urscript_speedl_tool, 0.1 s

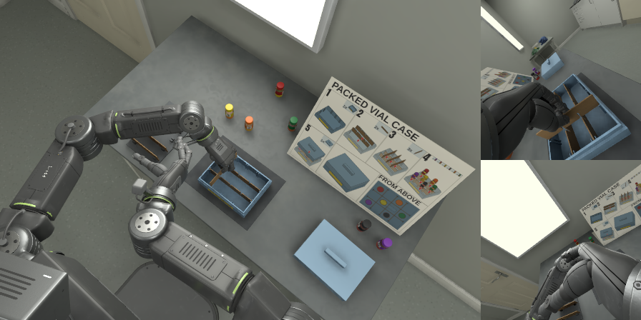R -171 711 304, -54 28 79, 84 28 47, 81, tips 13 -10 103, 18 89 104, 3 90 105, -11 90 102, -24 88 86. L -49 1017 376, 5 100 -8, -79 9 60, 0, tips 13 -34 104, 20 -44 106, 6 -44 105, -8 -34 48, -18 -34 44. Base. Camera 1093, 0 93 37, 100 0 0

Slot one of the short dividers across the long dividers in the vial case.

speedl(in_tool([0.000, 0.000, 0.000, 0.00, 0.00, 0.00]), a=5) # right
rq_move(0) # right
set_thumb([0.000, 0.000, 0.000]) # right
set_index([0.000, 0.000, 0.000]) # right
set_middle([0.000, 0.000, 0.000]) # right
set_ring([0.000, 0.000, 0.000]) # right
set_little([0.000, 0.000, 0.000]) # right
speedl(in_tool([0.000, 0.000, 0.019, 0.06, 0.08, -0.01]), a=5) # left
rq_move(255) # left
set_thumb([0.000, 0.000, 0.000]) # left
set_index([0.000, 0.000, 0.000]) # left
set_middle([0.000, 0.000, 0.000]) # left
set_ring([0.000, 0.000, 0.000]) # left
set_little([0.000, 0.000, 0.000]) # left
set_base([0.000, 0.000, 0.00])
